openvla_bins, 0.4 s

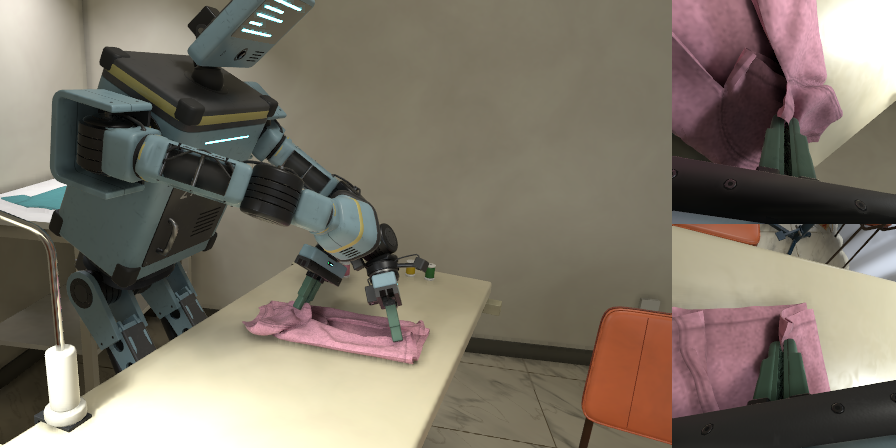R 125 229 1125, 17 90 -39, -18 -36 -91, 2. L -76 176 1201, -46 87 -17, -61 -45 -65, 3. Base. Camera 1303, 5 -96 -27

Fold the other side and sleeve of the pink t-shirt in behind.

128 128 128 128 128 128 0 126 130 133 128 128 128 0 128 128 128
